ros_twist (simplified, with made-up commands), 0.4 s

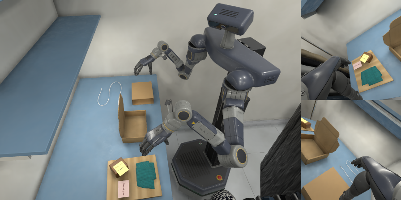R 411 -352 219, 25 4 -97, 95 16 25, 96, tips 15 -12 123, 21 106 124, 4 106 125, -13 107 122, -28 104 102. L 512 307 276, 0 0 -100, -100 0 0, 96, tips 15 12 123, 21 -106 124, 4 -106 125, -13 -107 122, -28 -104 102. Base. Camera 641 811 1026, -17 -72 -67, -97 26 -3

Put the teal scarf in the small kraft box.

right_twist: {linear: {x: -0.001, y: 0.000, z: 0.000}, angular: {x: 0.00, y: 0.00, z: 0.00}}
right_gripper: {position: 0.096}
right_thumb: {thumb_x: 0.000, thumb_y: 0.000, thumb_z: 0.000}
right_index: {index_x: 0.000, index_y: 0.000, index_z: 0.000}
right_middle: {middle_x: 0.000, middle_y: 0.000, middle_z: 0.000}
right_ring: {ring_x: 0.000, ring_y: 0.000, ring_z: 0.000}
right_little: {little_x: 0.000, little_y: 0.000, little_z: 0.000}
left_twist: {linear: {x: -0.001, y: 0.001, z: 0.000}, angular: {x: 0.00, y: 0.00, z: 0.00}}
left_gripper: {position: 0.096}
left_thumb: {thumb_x: 0.000, thumb_y: 0.000, thumb_z: 0.000}
left_index: {index_x: 0.000, index_y: 0.000, index_z: 0.000}
left_middle: {middle_x: 0.000, middle_y: 0.000, middle_z: 0.000}
left_ring: {ring_x: 0.000, ring_y: 0.000, ring_z: 0.000}
left_little: {little_x: 0.000, little_y: 0.000, little_z: 0.000}
cmd_vel: {linear: {x: 0.112, y: 0.039}, angular: {z: -0.060}}
